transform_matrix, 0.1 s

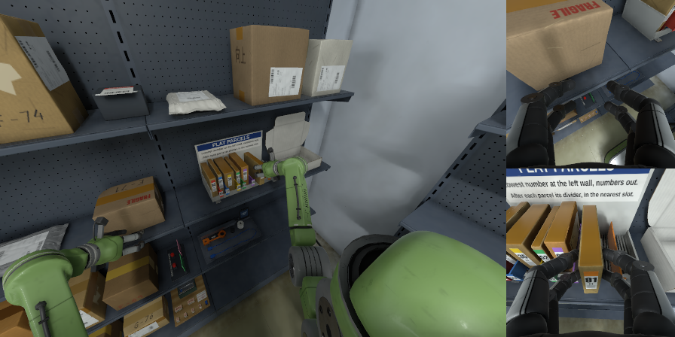R 687 -412 1172, 85 4 -52, 5 -100 0, 27, tips 18 -21 146, 18 22 146, -18 22 147, -18 -21 146. L 609 155 1124, 65 -36 -67, -49 -87 0, 45, tips 18 31 146, 18 -30 147, -18 -31 146, -18 31 146. Base. Head -29 35. Camera 111 -44 1653, 71 -40 -58, -49 -87 0
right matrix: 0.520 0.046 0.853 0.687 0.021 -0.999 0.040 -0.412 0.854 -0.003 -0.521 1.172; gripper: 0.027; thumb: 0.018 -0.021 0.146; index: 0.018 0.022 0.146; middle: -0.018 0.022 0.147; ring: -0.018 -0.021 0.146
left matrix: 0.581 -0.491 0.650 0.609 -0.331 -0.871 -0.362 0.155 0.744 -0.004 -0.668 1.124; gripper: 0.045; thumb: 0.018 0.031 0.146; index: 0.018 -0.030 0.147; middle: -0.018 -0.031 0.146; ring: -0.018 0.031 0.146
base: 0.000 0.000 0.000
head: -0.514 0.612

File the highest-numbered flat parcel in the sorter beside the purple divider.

right matrix: 0.513 0.046 0.857 0.688 0.025 -0.999 0.038 -0.409 0.858 0.002 -0.513 1.171; gripper: 0.012; thumb: 0.018 -0.013 0.144; index: 0.018 0.012 0.143; middle: -0.018 0.009 0.143; ring: -0.018 -0.010 0.143
left matrix: 0.581 -0.491 0.650 0.609 -0.330 -0.871 -0.363 0.155 0.744 -0.003 -0.668 1.124; index: 0.018 -0.031 0.147; middle: -0.018 -0.030 0.147
